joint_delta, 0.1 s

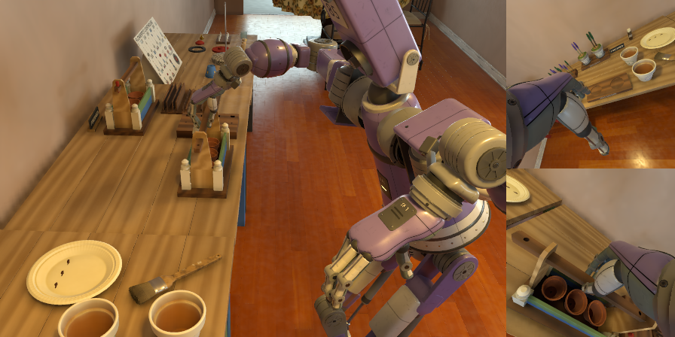R joints 129 105 -100 119 68 -63 36, 404 -472 1000, -1 0 -100, 96 -29 -1, 15, tips 16 35 125, 23 65 126, 4 65 125, -13 74 122. L joints 91 112 -35 115 106 -78 12, 342 442 1192, 0 0 -100, -100 0 0, 96, tips 15 12 123, 21 -106 124, 4 -106 125, -13 -107 122. Torso joints 431. Base. Camera 629 852 1663, -24 -82 -53, -96 27 1

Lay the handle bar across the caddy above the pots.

R500504502496505503493485t500516495i499492498m500493497r500500500 B500500500
